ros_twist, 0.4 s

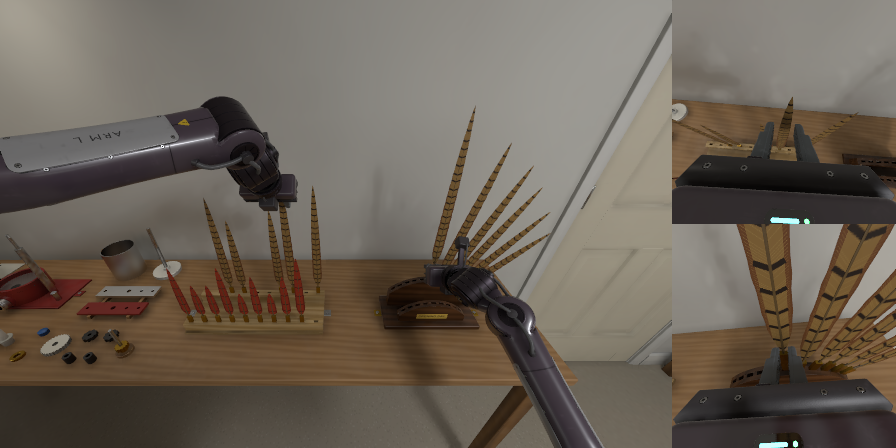R 686 -283 168, 86 0 -51, -1 -100 0, 11. L 697 139 372, 71 0 -71, 0 -100 0, 28. Base. Head 0 31. Camera 146 0 650, 85 0 -53, 0 -100 0

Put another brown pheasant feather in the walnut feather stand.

right_twist: {linear: {x: 0.000, y: 0.000, z: -0.023}, angular: {x: 0.00, y: 0.00, z: 0.00}}
right_gripper: {position: 0.007}
left_twist: {linear: {x: 0.053, y: 0.001, z: -0.024}, angular: {x: 0.00, y: 0.00, z: 0.00}}
left_gripper: {position: 0.028}
cmd_vel: {linear: {x: 0.000, y: 0.000}, angular: {z: 0.000}}
head: {pan: 0.00, tilt: 0.00}
